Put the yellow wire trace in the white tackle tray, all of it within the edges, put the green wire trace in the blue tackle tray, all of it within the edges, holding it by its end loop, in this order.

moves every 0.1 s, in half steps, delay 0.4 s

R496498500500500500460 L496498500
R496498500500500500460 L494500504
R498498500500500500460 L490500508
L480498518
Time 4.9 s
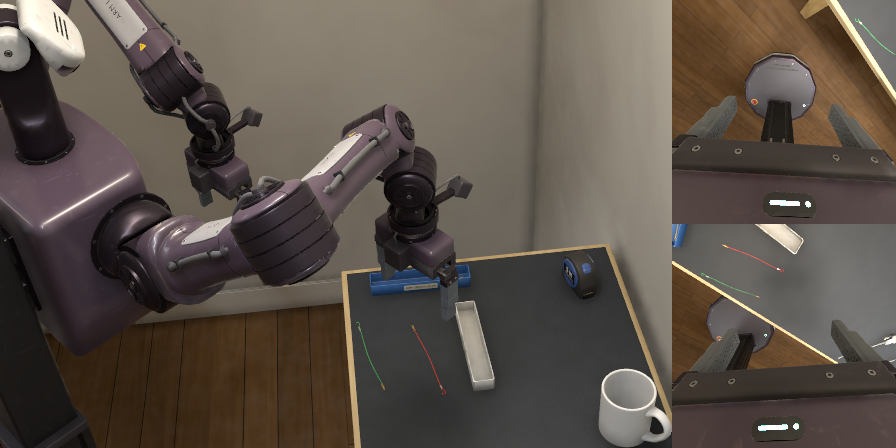C541 R506769513500600500568500427110e471678449 L430776570500600500568500427110e380672616

R496498500 L469498531
R496498500500500498460 L463500537
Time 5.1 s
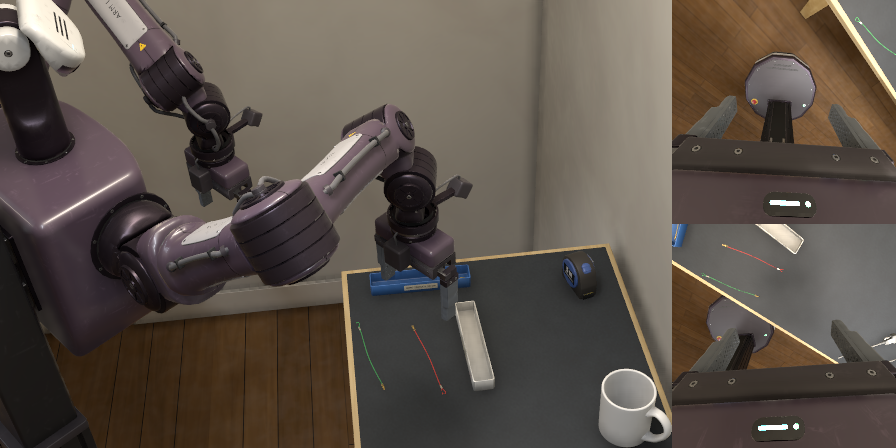C541 R505769513500600500568500427110e471678449 L430776570500600500568500427110e380672616

R496498500500500498460 L461500537
R496498500500500500460 L467498531
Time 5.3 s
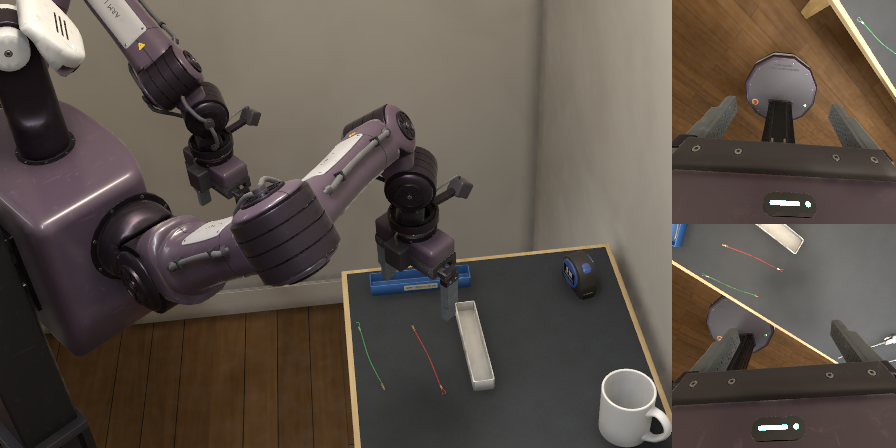C541 R506769513500600500568500427101e471678450 L429776571500600500568500427110e379672617

R498498498500500500460 L478498518
R498500498500500500471 L488500508
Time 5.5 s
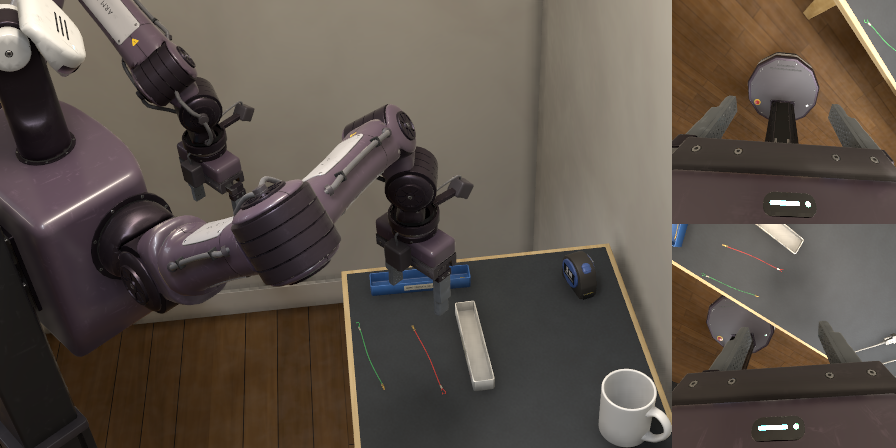C541 R506770513500600500568500427073e471678450 L426776575500600500568500427110e375672619

hold
hold
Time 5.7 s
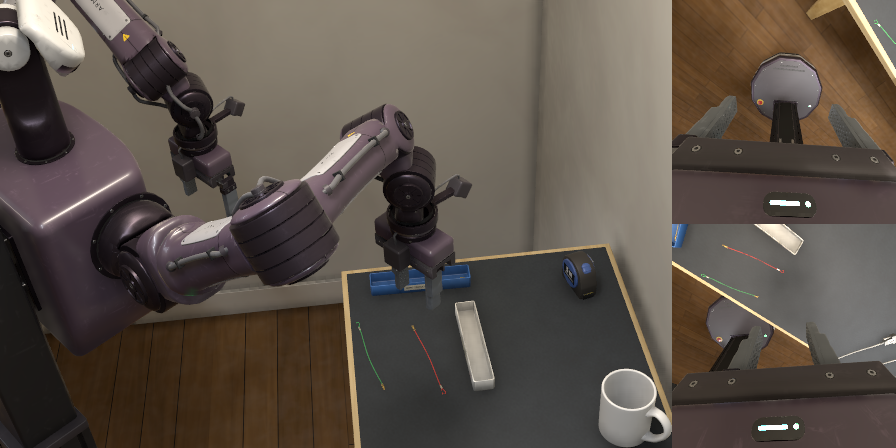C541 R505769513500600500568500427044e471678449 L422776579500600500568500427110e370673622

hold
hold
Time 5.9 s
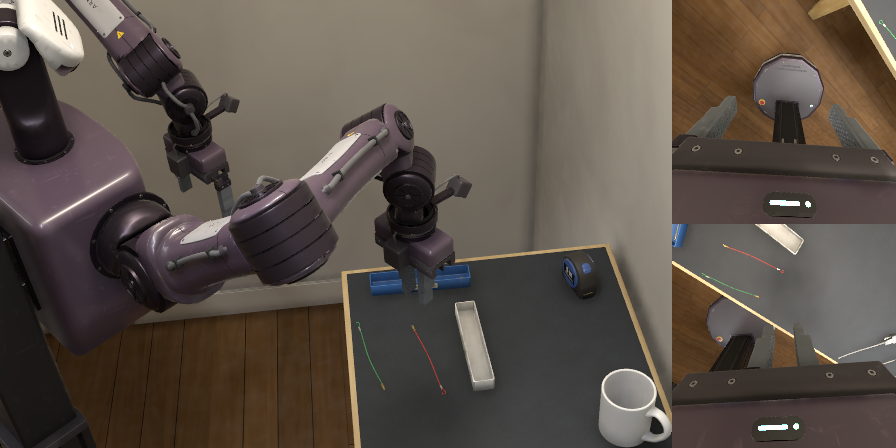C541 R506769513500600500568500427015e471678449 L420776581500600500568500427110e367673624

hold
R496496500 L496498500
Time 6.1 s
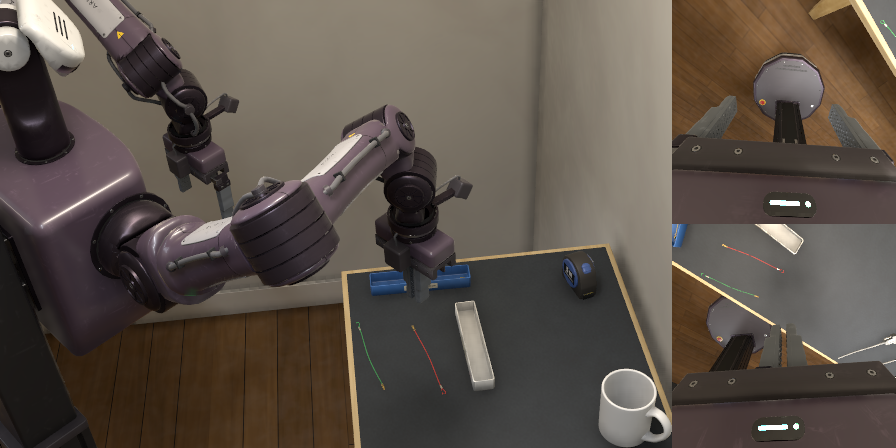C541 R506770513500600500568500427005e471678449 L420776581500600500568500427110e367673624

R494496500 L494498502
hold
L496498500
hold
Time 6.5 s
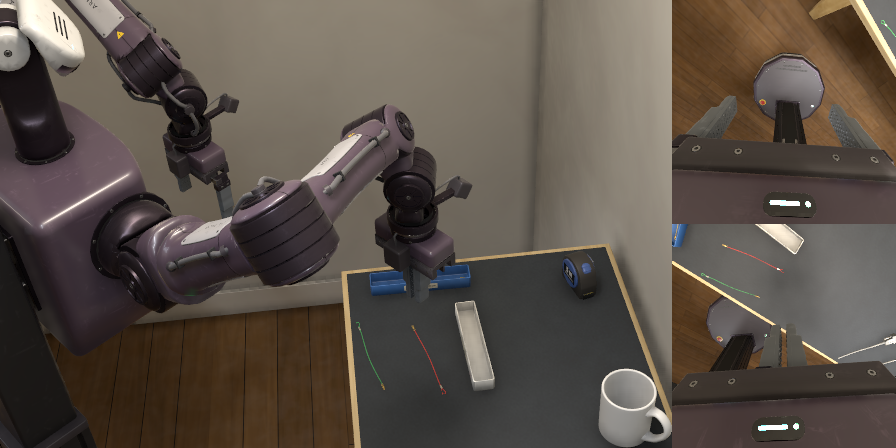C541 R505769513500600500568500427005e471678449 L420776581500600500568500427110e367673624

hold
hold
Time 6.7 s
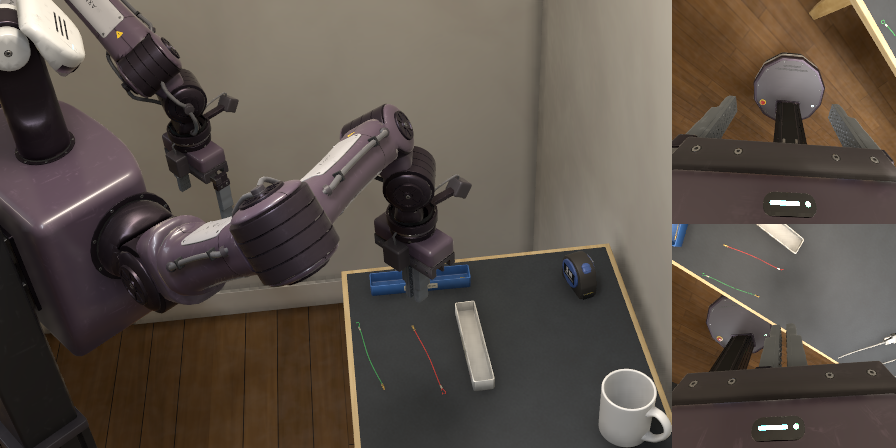C541 R505769513500600500568500427005e471678449 L420776581500600500568500427110e366673624

R496490500e502490504 L496492500e500490498
R496476500e502478504 L496478500e500478498
R496462498e502464504 L496464500e500466500
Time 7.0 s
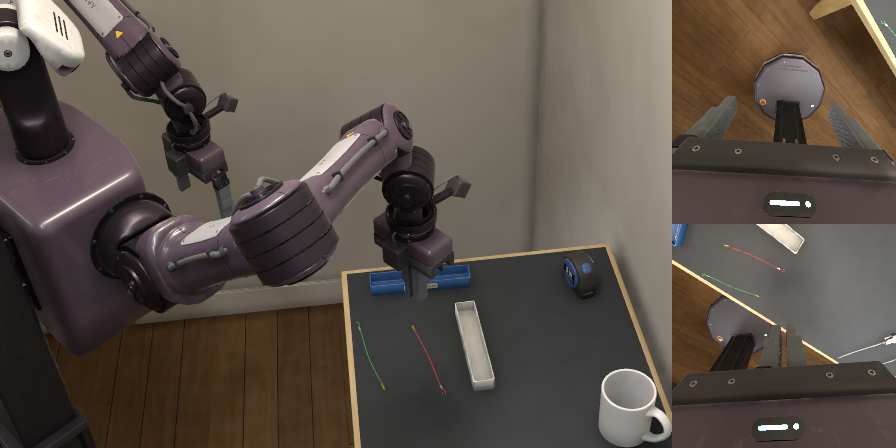C541 R505769513500600500568500427005e471678449 L420776581500600500568500427110e366673624

R496452498e500456504 L496454500e498458500
R498446500e500454504 L498448500e496456500
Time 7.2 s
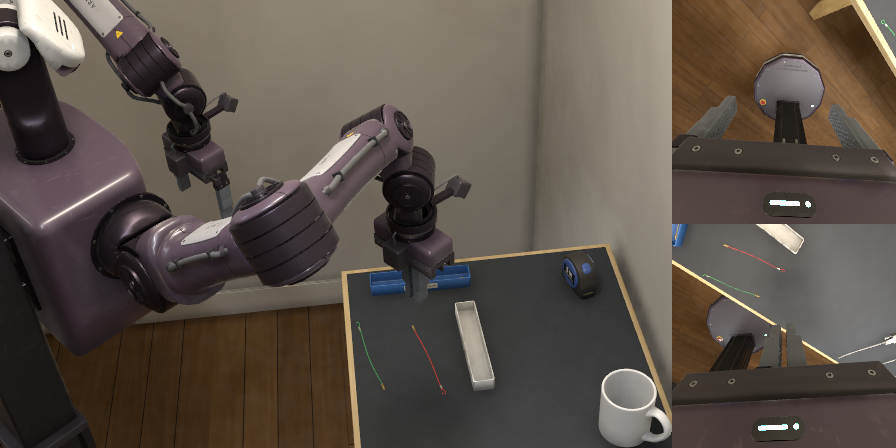C541 R505769513500600500568500427005e471677449 L420775581500600500568500427110e366672624

R498452500e502458504 L498452500e498458500
R496458500e504458504 L498458500e502460500
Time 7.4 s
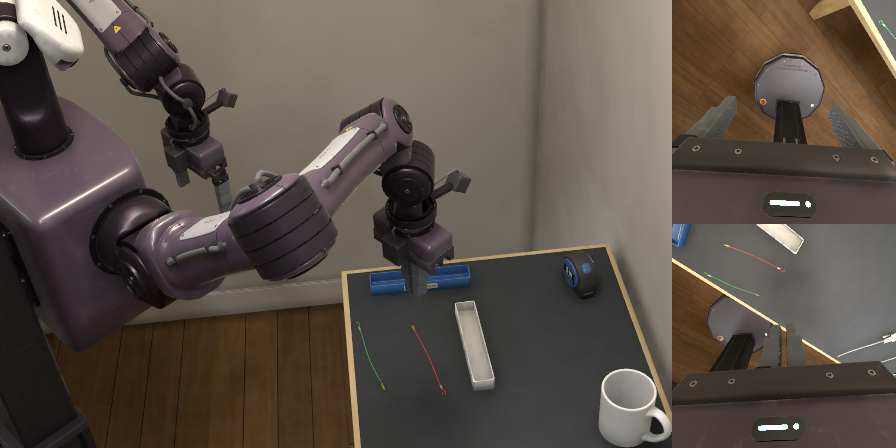C541 R505765513500600500568500427005e470674449 L420771581500600500568500427110e366668624

R496458500e502458504 L498458500e502460500
R498458500e502458504 L498460500e500460500
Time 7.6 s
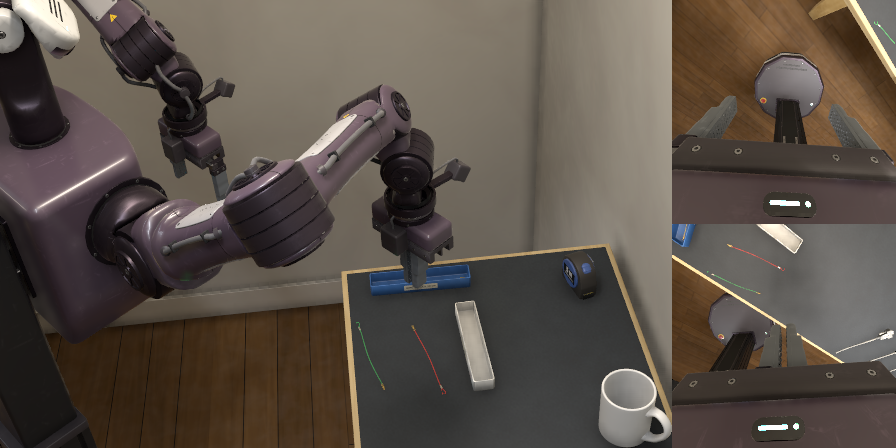C541 R505759513500600500568500427005e470669449 L420765581500600500568500427110e365663623

R498460500e502460504 L496462500e502462500
R496460500e504460504 L496460500e502462502
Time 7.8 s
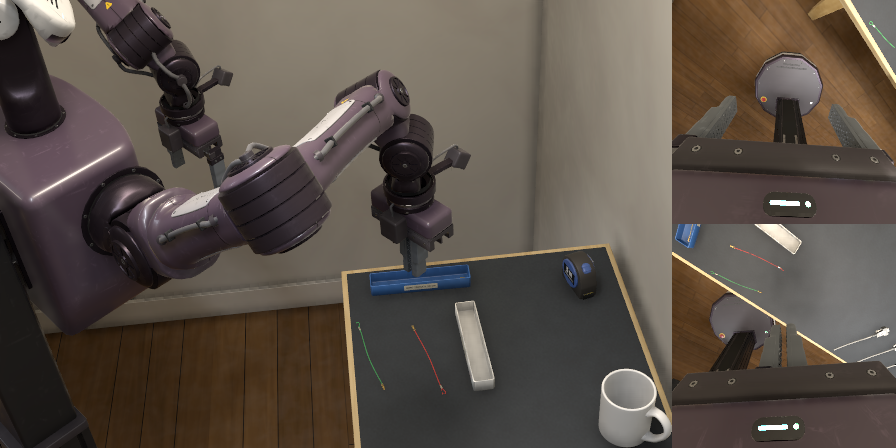C541 R505754513500600500568500427005e470664449 L420761581500600500568500427110e365659623

R496460498e504460504 L496460500e502462502
R496458498e502460504 L496460500e502460500
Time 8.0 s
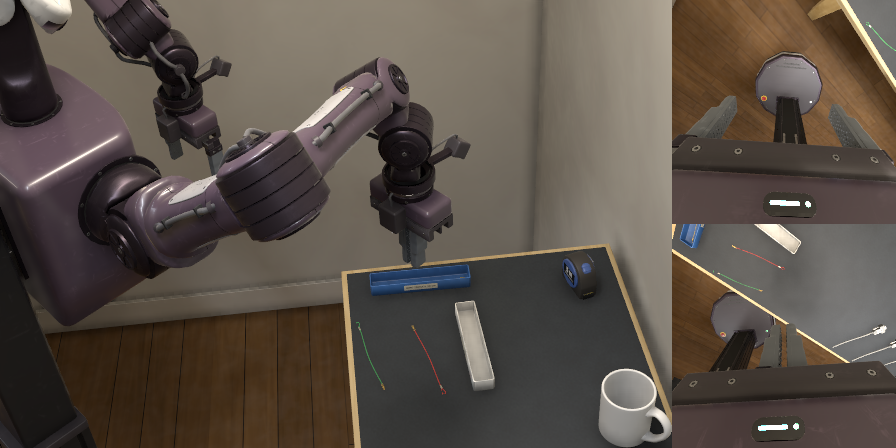C541 R505751513500600500568500427005e470662449 L420757581500600500568500427110e365657623

R496462500e504460504 L496464498e504462500
R496474500e508464506 L498474498e510466502
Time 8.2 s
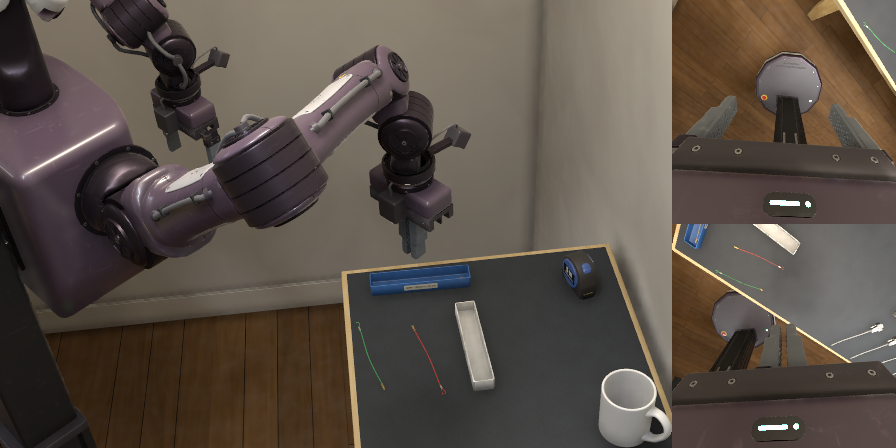C541 R505747513500600500568500427005e470658449 L420753581500600500568500427110e365652623

R496488500 L498490500
hold
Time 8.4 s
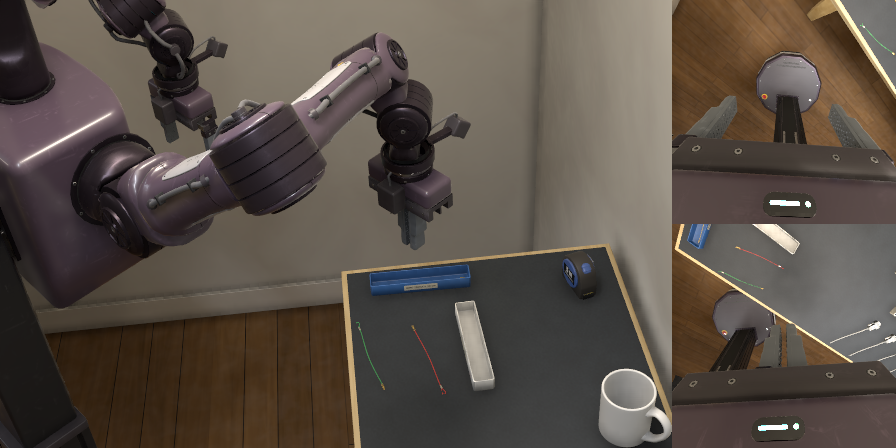C541 R505742513500600500568500427005e470653449 L420749581500600500568500427110e365648623

hold
L496496500
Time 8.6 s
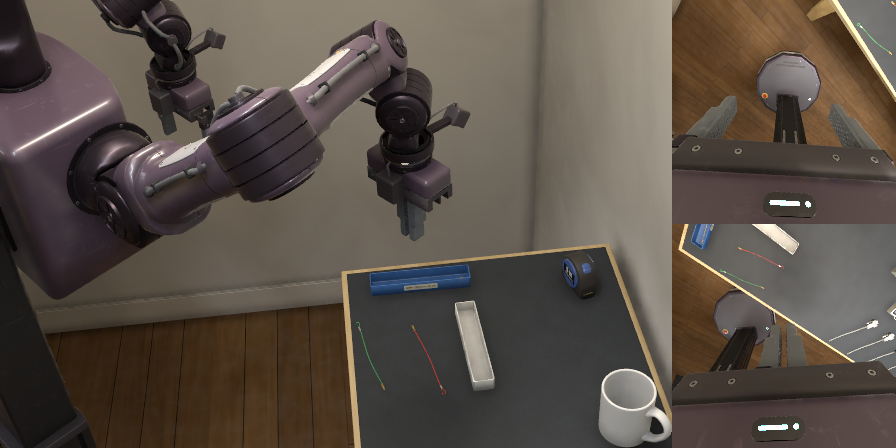C541 R505738513500600500568500427005e470649449 L420745581500600500568500427110e365644623

hold
hold
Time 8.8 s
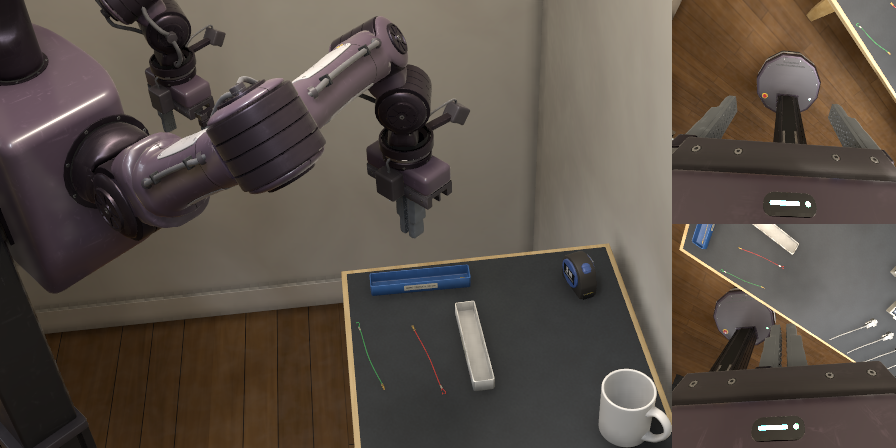C541 R505738513500600500568500427005e471647449 L420745581500600500568500427110e366641623

R498498500
R502500502502498498500
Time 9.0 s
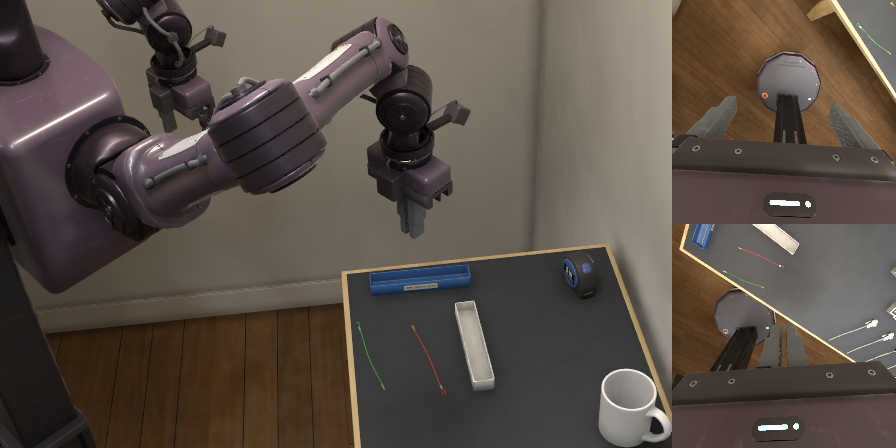C541 R505738513500600500568500427005e470647449 L420745581500600500568500427110e366641623

R506500506506496498500
R510500510508492498500e510518492
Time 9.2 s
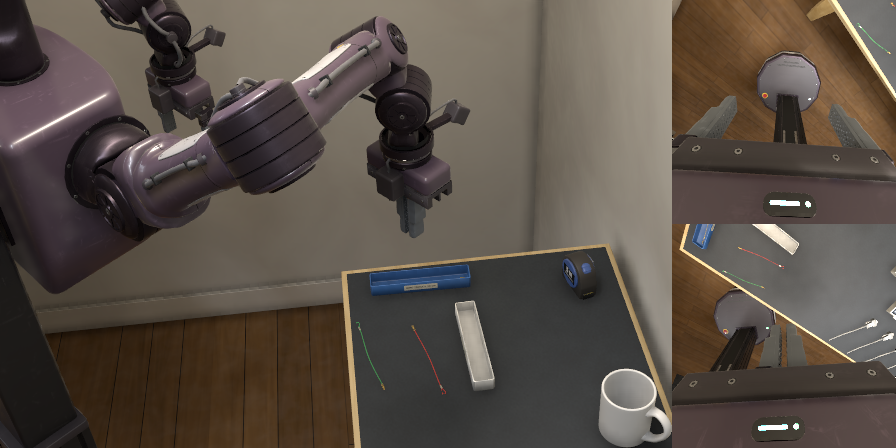C541 R505738513500600500568500427005e470647449 L420744581500600500568500427110e366641623

R516500514510490496500e514524490
R520500518512488494500e514526488
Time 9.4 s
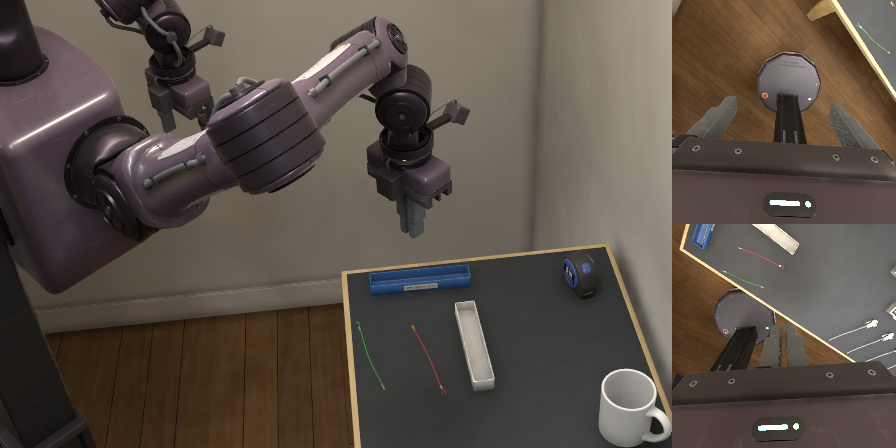C541 R506738513500600501569500427005e470647449 L420744581500600500568500427110e366641623

R524500520514486492500e514532484
R528502521516486490500e514538482
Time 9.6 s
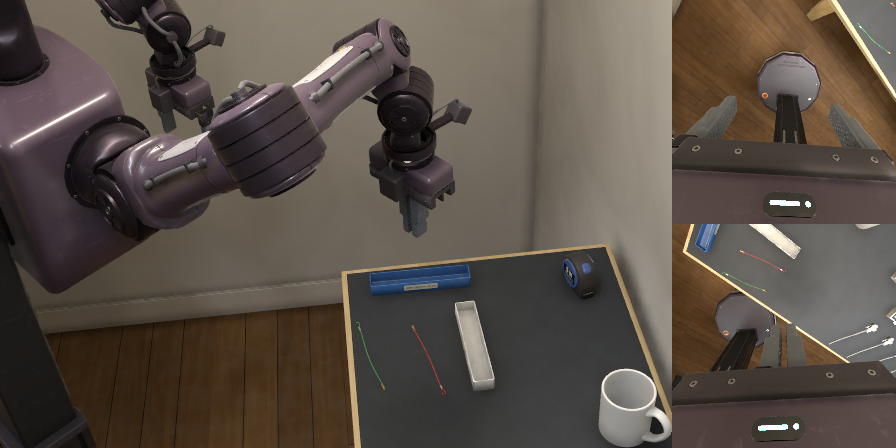C541 R507738514501600503570501429005e471647448 L420744581500600500568500427110e366641623

R533502525518484488500e516546480
R537502525520482488500e516554480
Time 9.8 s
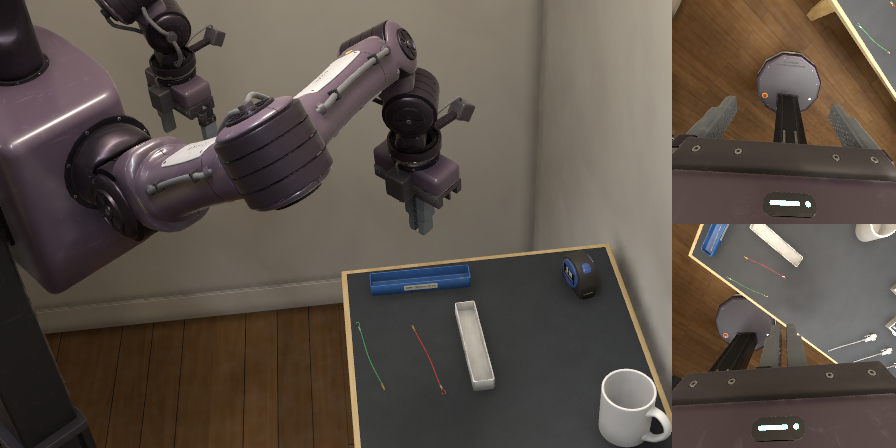C541 R509739516502600507573503432005e472650447 L420744581500600500568500427110e366641623

R543504527520482486500e516560478
R545506527520482482500e516564482
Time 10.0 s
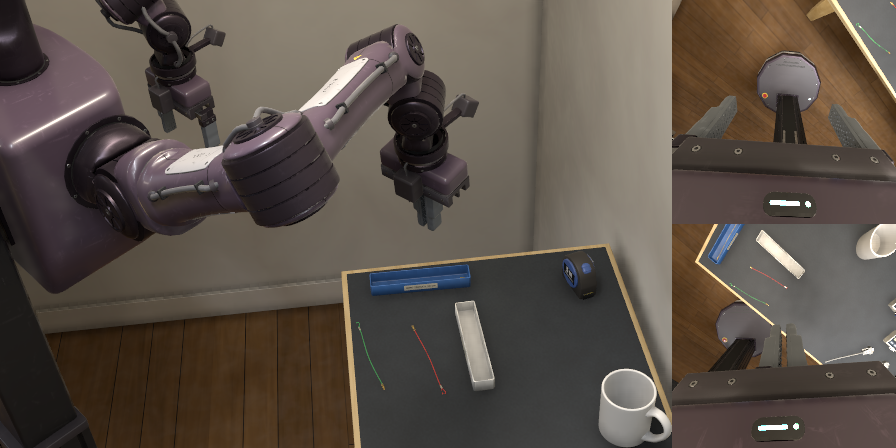C541 R513739519506599514578505437005e474656444 L420744581500600500568500427110e366641623

R547506527520482480500e516572486
R547508527520482480500e514576490 L496500500
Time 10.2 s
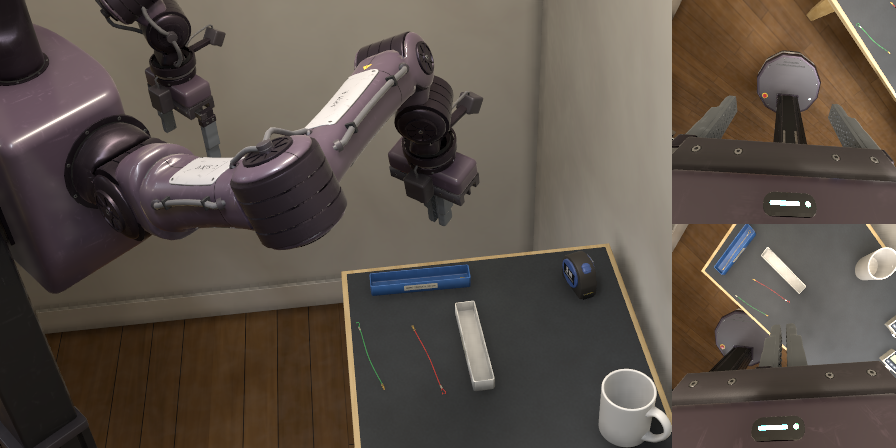C541 R516739521508598520581505442005e475659443 L420744581500600500568500427110e366641624

R549512527518482478500e514582496
R549514527516484476500e512586498
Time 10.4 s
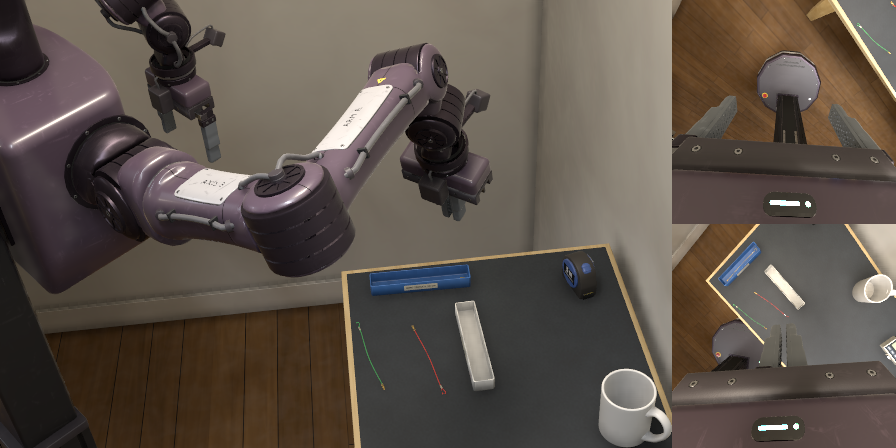C541 R522740524512595528585505448005e476666440 L420744581500600500568500427110e366641623

R549520527514486476500e508588502
R547524527512486476500e508592512
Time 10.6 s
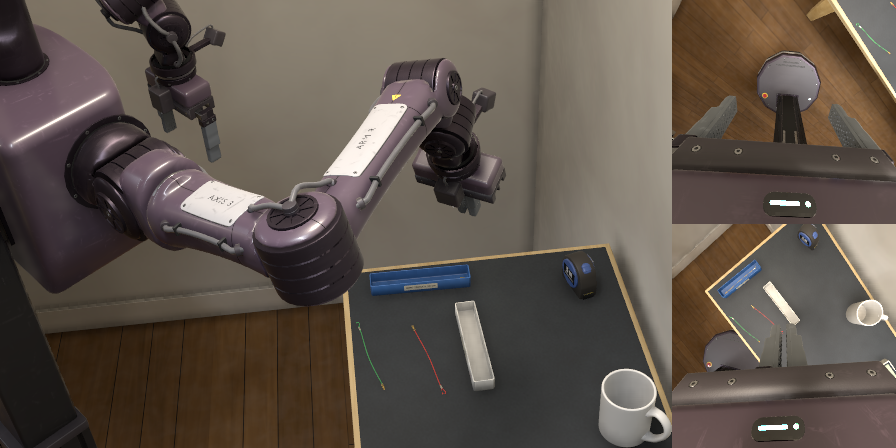C541 R527741527517592536589502454005e478674438 L420744581500600500568500427110e366641624

R541532527510486476500e504598518
R537538529508488478500e500600524
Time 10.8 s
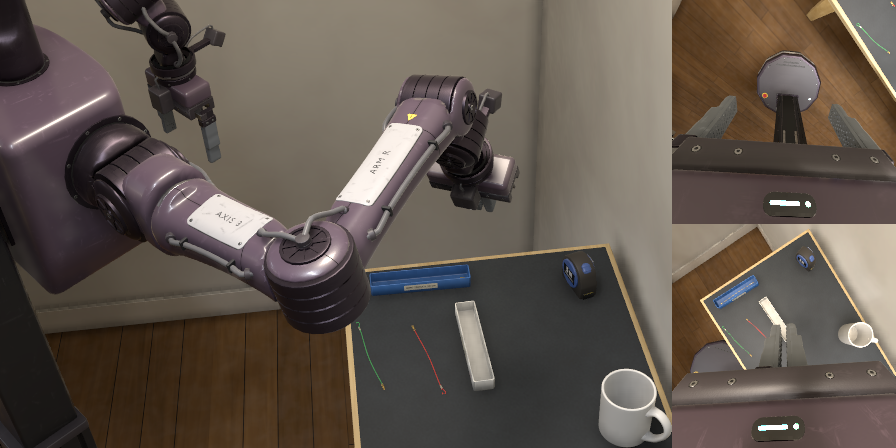C541 R535743531523587545592496462005e480688437 L420744581500600500568500427110e366641624

R531544531504490478500e499600534
R525548538502488478500e495600544
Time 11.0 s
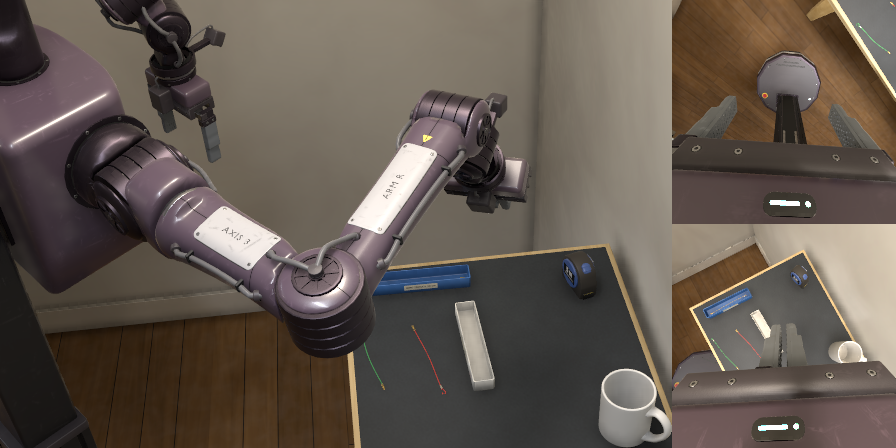C541 R539745533526583549593491465005e480692437 L420745581500600500568500427110e366641624

R517554542498488480500e491596552
R509558546496488484500e489590560
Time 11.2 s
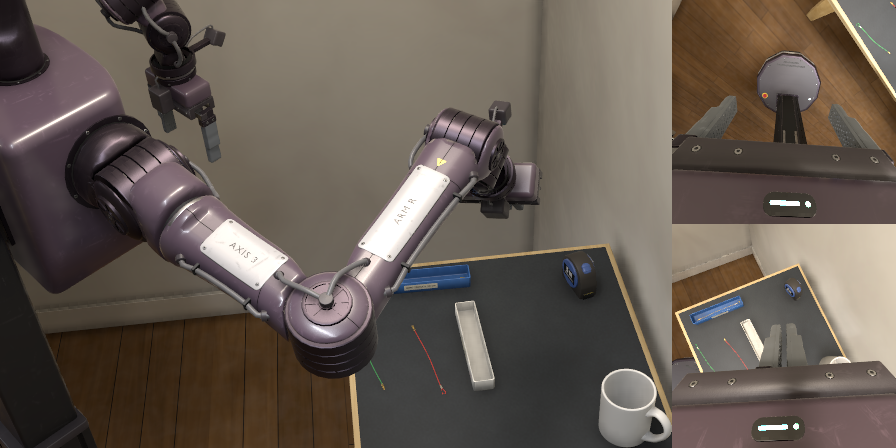C541 R545751537532578554594482471005e481708440 L420745581500600500568500427110e366641624

R499562552494486486500e485586566
R489564560492484486500e481580572
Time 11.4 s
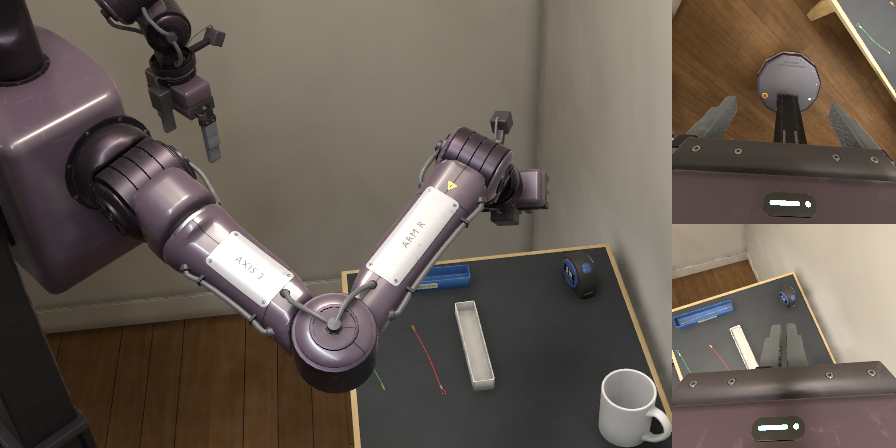C541 R548756541535575556593475475005e480719445 L420744581500600500568500427110e366641624

R479564566490484490500e480574578
R471562573490488494500e478566584
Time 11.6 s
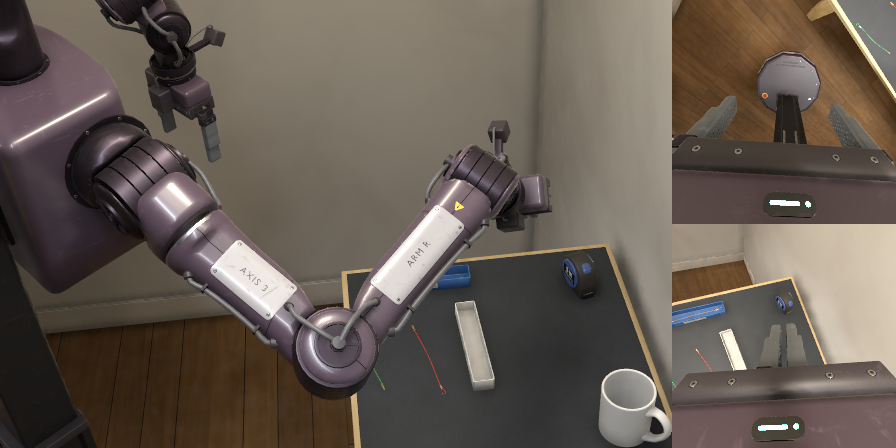C541 R550761545537574556593470478005e479724448 L420744581500600500568500427110e366641624

R470560581490494496500e474556587
R468558589494506502500e474546591
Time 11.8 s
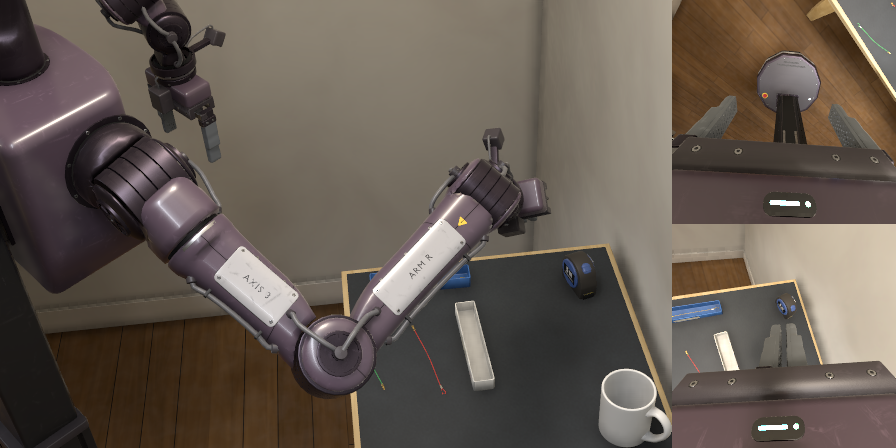C541 R550769551537574556593465485005e478733454 L420745581500600500568500427110e366641624

R468554597498522510500e474538595
R470550595498538518500e476528597
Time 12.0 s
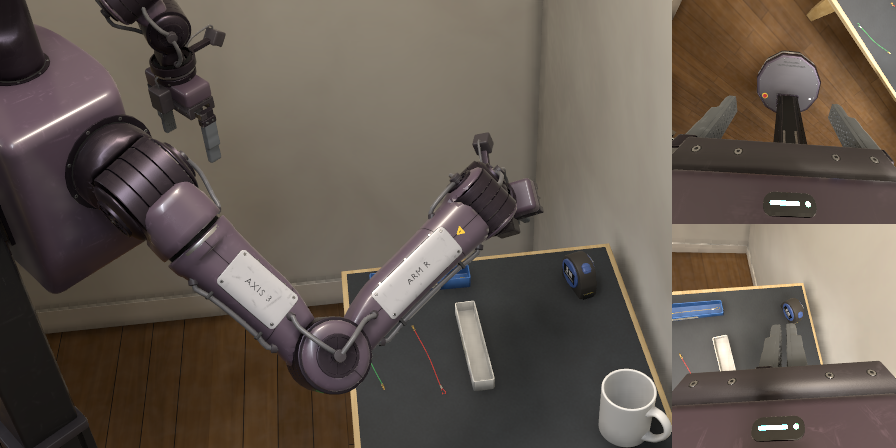C541 R547776558536575555592462492005e475742463 L420745581500600500568500427110e366641624

R478542580500554522500e478516590
R483534560502564524500
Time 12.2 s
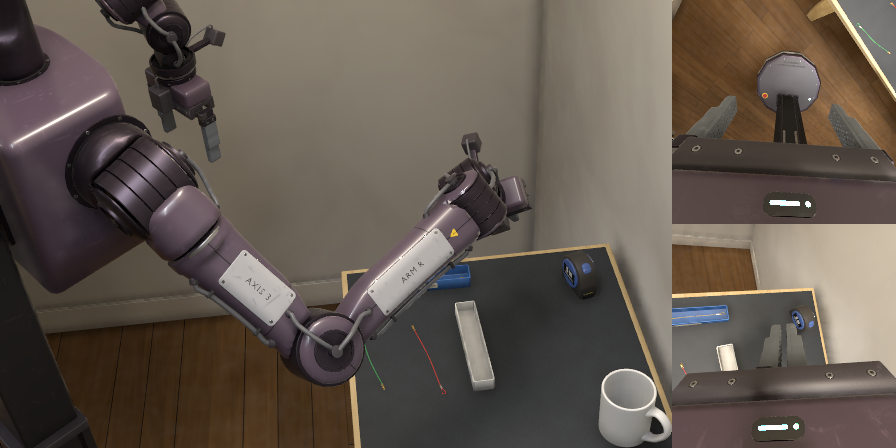C541 R544783568536577553592461494005e472748472 L420744581500600500568500427110e366641623

R489530538503568526500
R492528516503570528500
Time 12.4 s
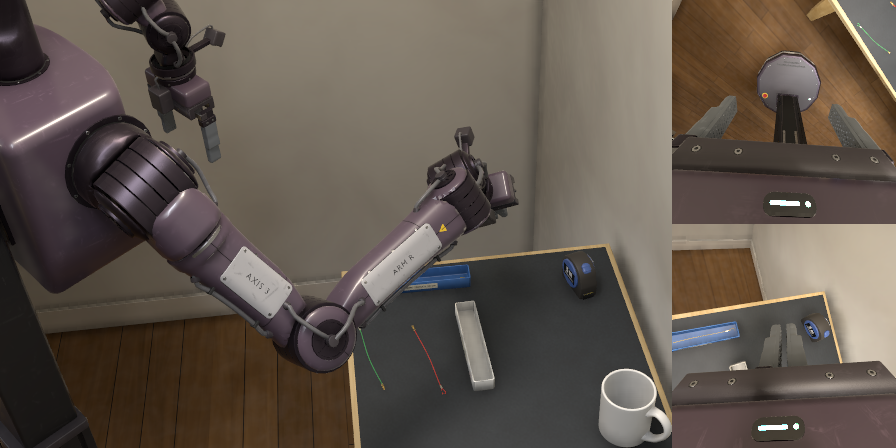C541 R541789579536579549593467485005e469752482 L420745581500600500568500427110e366641623

R492528500501570528500
R490528490499568530500
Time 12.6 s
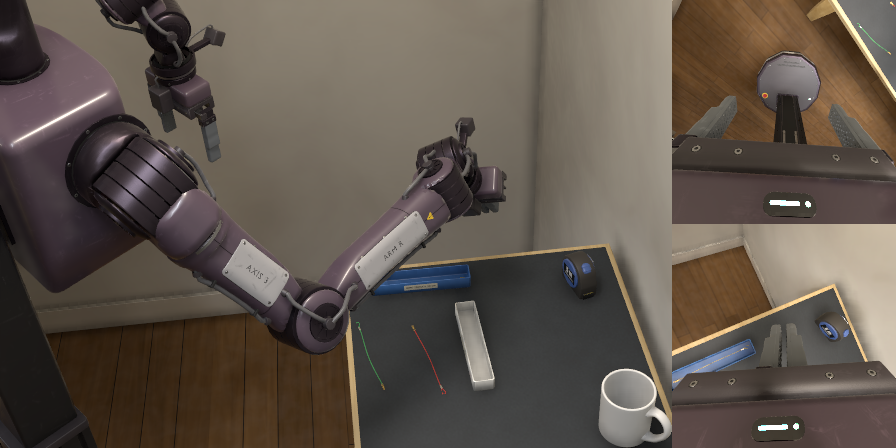C541 R539794587539583541590475465005e467755492 L420744581500600500568500427110e366641623

R484530484497566532500e487490556
R474534479495560534500e487488552
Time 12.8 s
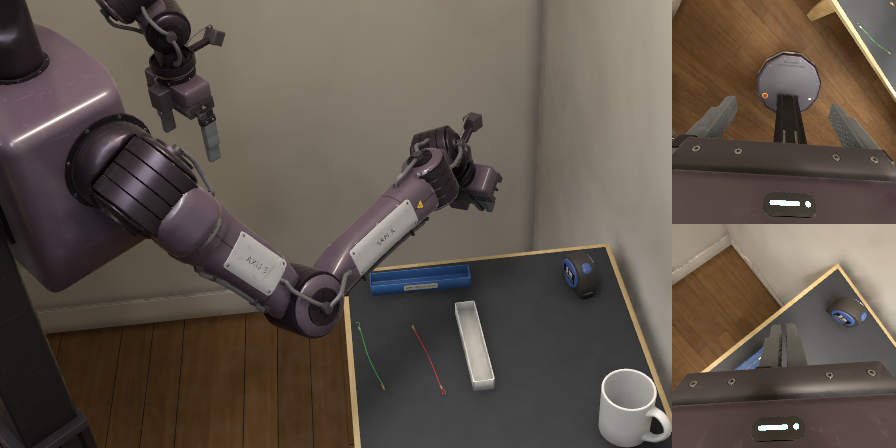C541 R538797591539587531581484443005e465755499 L420744581500600500568500427110e366641623

R468532477495554534500e491486544
R466528479495546530500
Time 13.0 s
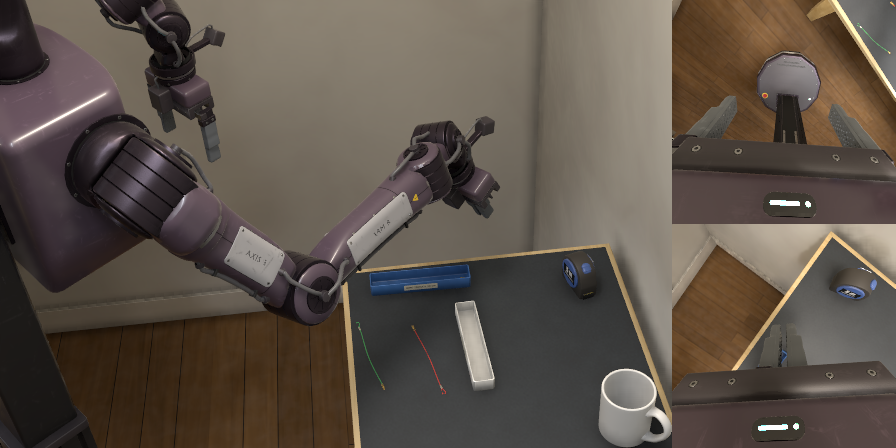C541 R537801591536591521564493424005e464754505 L420744581500600500568500427110e366641623

R464524485495538526500
R466518489494530522500
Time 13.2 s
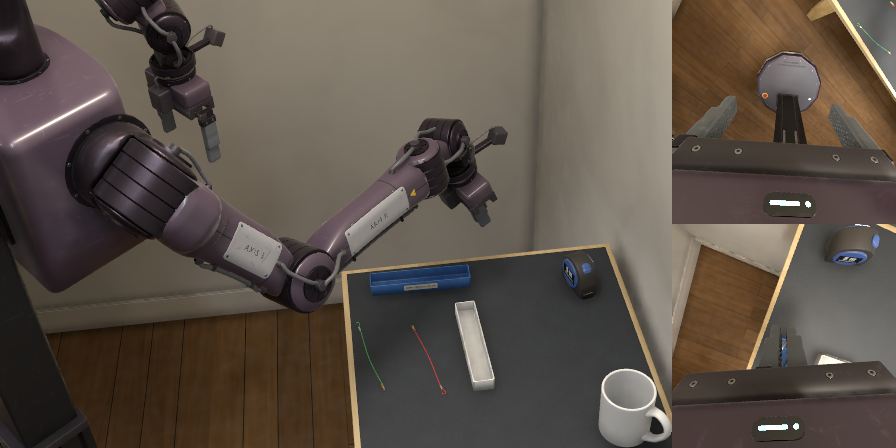C541 R535805588525596510540500408005e461753514 L420744581500600500568500427110e366641623

R470512493496520518500
R478508494496514512500
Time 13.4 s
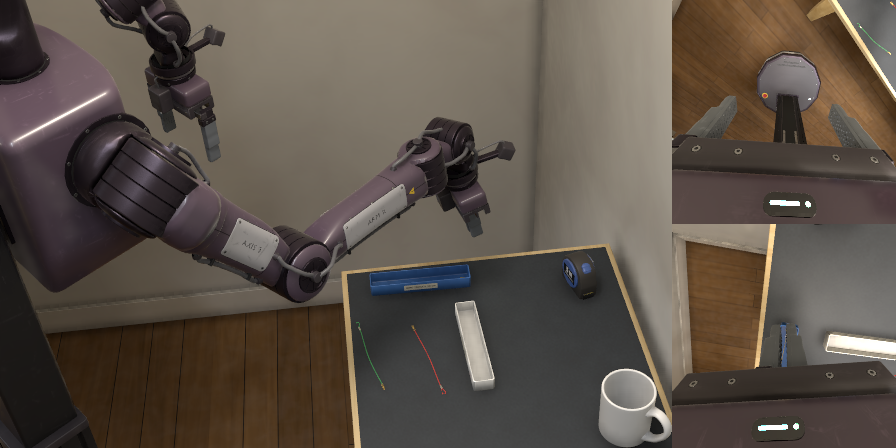C541 R531809586515599505522502402005e460752517 L420744581500600500568500427110e366641623

R488504496498508506500
R494500498500502502500
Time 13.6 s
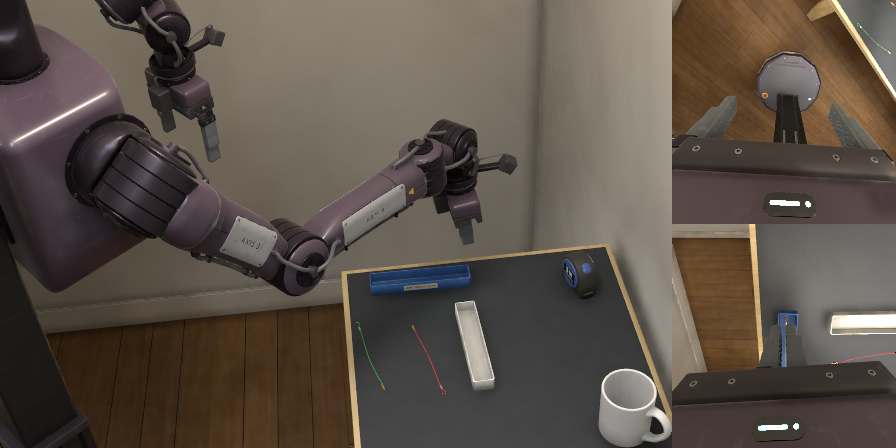C541 R528811585508600502512501401005e460752518 L420744581500600500568500427110e366641623

hold
hold
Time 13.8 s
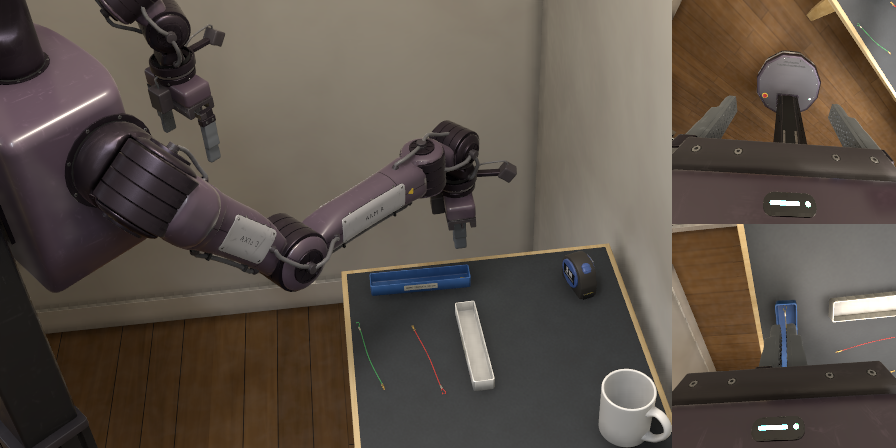C541 R525812584501600500504500400005e459751521 L420744581500600500568500427110e366641623

hold
hold
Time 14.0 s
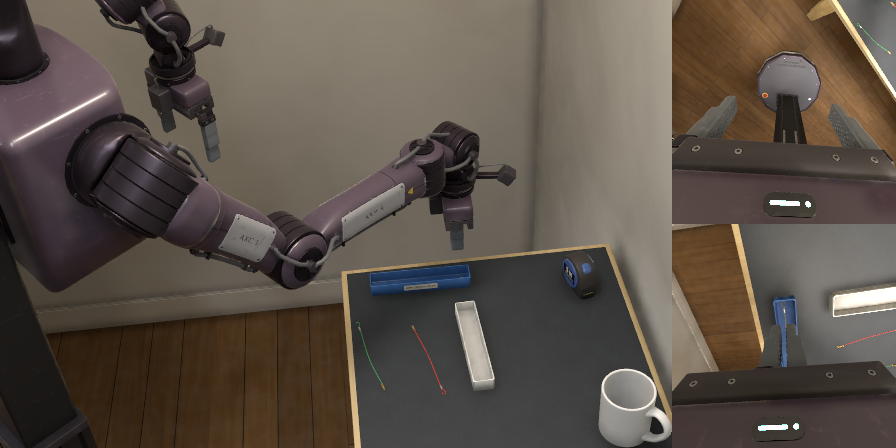C541 R525813584500600500503500400005e459751521 L419744581500600500568500427110e366641623

R500498498
R500498496
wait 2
R498500498
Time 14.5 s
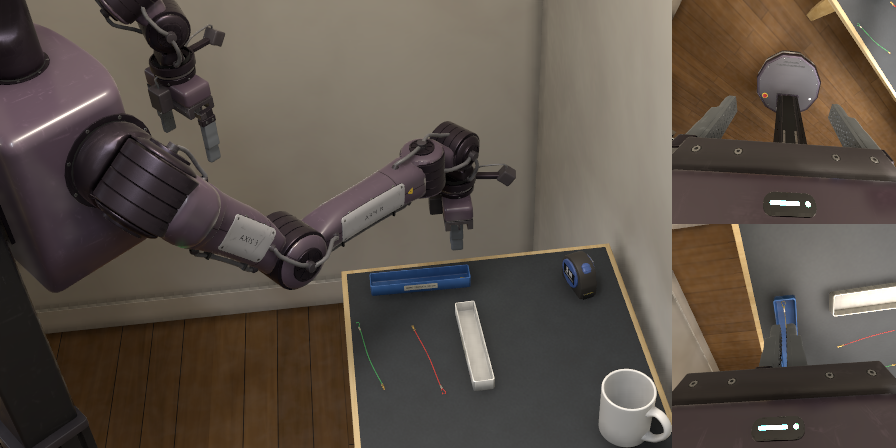C541 R524813584500600500504500400005e459751521 L420744581500600500568500427110e366641623

R496508498
R494520498
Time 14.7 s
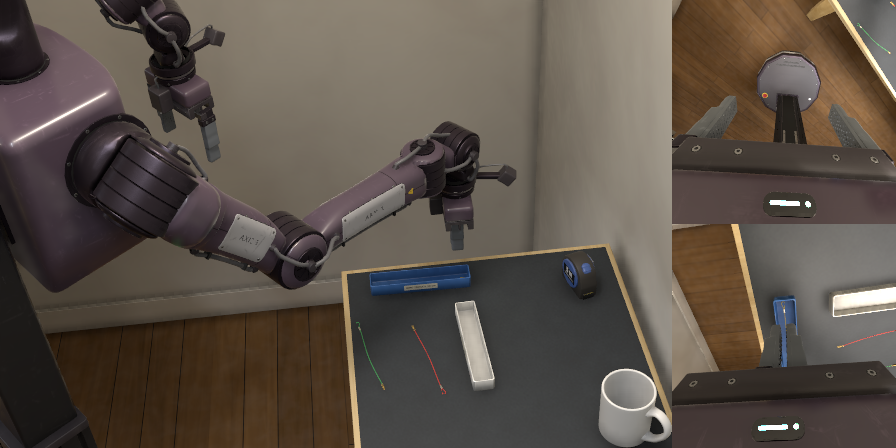C541 R525813584500600500504500400005e459751521 L420744581500600500568500427110e366641623

R488538496500498500500
R484550494
